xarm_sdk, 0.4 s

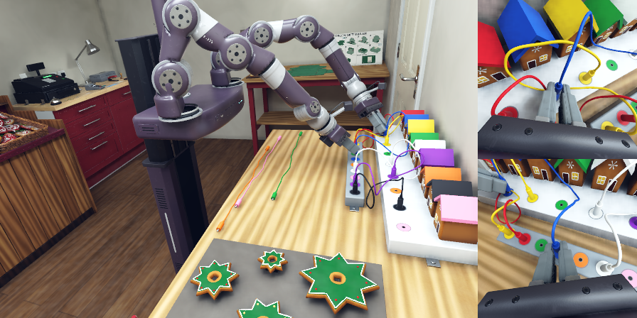R 543 48 926, 61 36 -71, 51 -86 0, 11. L 646 245 923, 57 -41 -71, -57 -82 2, 11. Base. Camera 543 -915 1359, -36 83 -43, 93 34 -11
right.set_servo_cartesian([542.6, 48.2, 926.2, -180.0, -45.0, 30.4])
right.set_gripper_position(101)
left.set_servo_cartesian([646.0, 245.1, 922.5, 178.3, -44.6, -33.5])
left.set_gripper_position(103)
base.move(0.0, 0.0, 0.0)

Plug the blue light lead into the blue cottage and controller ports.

right.set_servo_cartesian([543.2, 48.2, 925.8, -179.9, -44.9, 30.4])
right.set_gripper_position(0)
left.set_servo_cartesian([653.4, 249.5, 926.8, 178.5, -44.7, -33.5])
left.set_gripper_position(0)
